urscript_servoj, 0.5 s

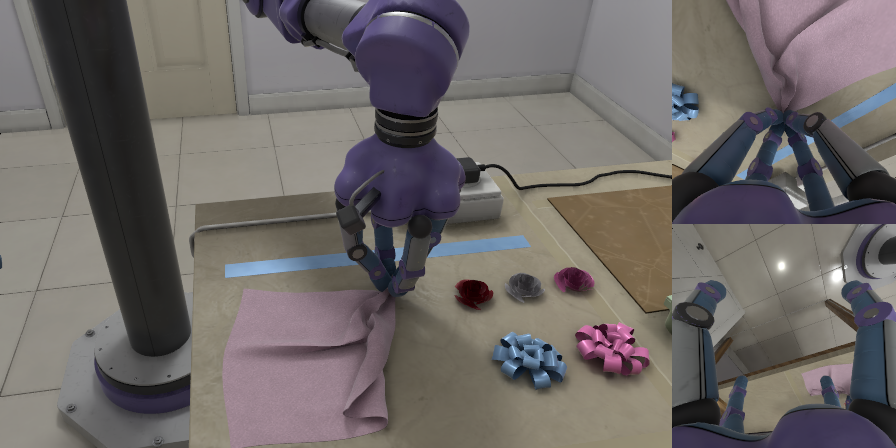R joints 45 -6 66 117 146 22, 708 -203 930, 0 0 -100, -21 98 0, 195, tips 0 -110 179, 109 0 179, 0 109 179, -109 0 179. L joints 32 2 67 140 122 -139, 661 280 775, -1 0 -100, -11 -99 0, 0, tips 0 10 181, 12 -2 181, 0 -9 183, -10 1 183. Camera 1118 29 1217, -76 30 -58, 36 93 0
servoj([0.7923, -0.0966, 1.1582, 2.0462, 2.5497, 0.3796]) # right
rq_move(0) # right
set_thumb([0.000, -0.110, 0.179]) # right
set_index([0.109, 0.000, 0.179]) # right
set_middle([0.000, 0.109, 0.179]) # right
set_ring([-0.109, 0.000, 0.179]) # right
servoj([0.5538, 0.0401, 1.1627, 2.4410, 2.1353, -2.4303]) # left
rq_move(255) # left
set_thumb([0.000, 0.010, 0.181]) # left
set_index([0.012, -0.002, 0.181]) # left
set_middle([0.000, -0.009, 0.183]) # left
set_ring([-0.010, 0.001, 0.183]) # left

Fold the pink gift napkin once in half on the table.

servoj([0.7923, -0.0970, 1.1583, 2.0447, 2.5501, 0.3791]) # right
servoj([0.5347, 0.0428, 1.1860, 2.4345, 2.1408, -2.4379]) # left
set_thumb([0.000, -0.017, 0.163]) # left
set_index([-0.026, 0.000, 0.153]) # left
set_middle([0.000, 0.030, 0.155]) # left
set_ring([0.029, 0.000, 0.155]) # left
